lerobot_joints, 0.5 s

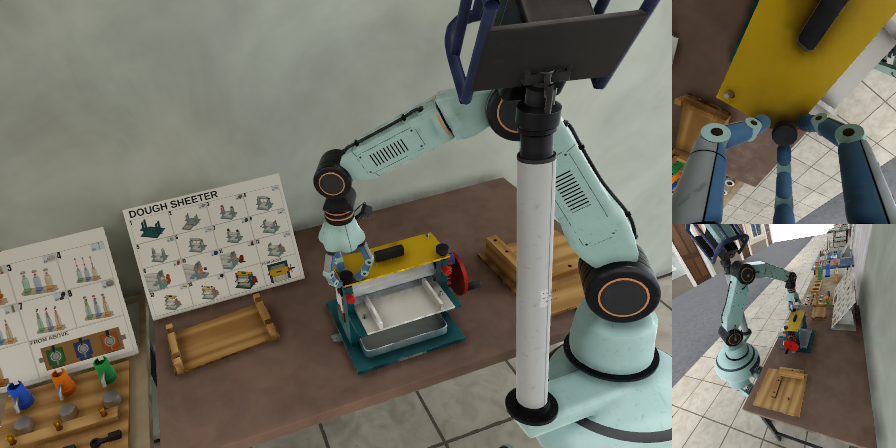R joints -58 21 94 -9 60 -122, 269 424 225, 1 0 -100, -100 -7 -1, 37, tips 0 -27 147, 23 13 146, -23 13 147. Torso joints 251. Base. Camera -596 655 978, 80 -21 -57, -31 -95 -10
{"j1.pos": -57.9, "j2.pos": 21.0, "j3.pos": 93.7, "j4.pos": -9.3, "j5.pos": 60.4, "j6.pos": -121.9, "grip.pos": 26, "thumb_x.pos": 0.0, "thumb_y.pos": -26.7, "thumb_z.pos": 146.8, "index_x.pos": 22.6, "index_y.pos": 13.2, "index_z.pos": 146.2, "middle_x.pos": -22.9, "middle_y.pos": 13.3, "middle_z.pos": 146.8, "t1.pos": 251.4, "forward.pos": 0.0, "left.pos": 0.0, "turn_left.pos": 0.0}

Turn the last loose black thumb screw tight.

{"j1.pos": -57.9, "j2.pos": 21.1, "j3.pos": 93.8, "j4.pos": -9.3, "j5.pos": 60.2, "j6.pos": -121.8, "grip.pos": 18, "thumb_x.pos": 0.0, "thumb_y.pos": -20.7, "thumb_z.pos": 146.8, "index_x.pos": 18.6, "index_y.pos": 11.2, "index_z.pos": 147.2, "middle_x.pos": -17.9, "middle_y.pos": 10.3, "middle_z.pos": 146.8, "t1.pos": 251.4, "forward.pos": -0.1, "left.pos": 0.0, "turn_left.pos": 0.0}
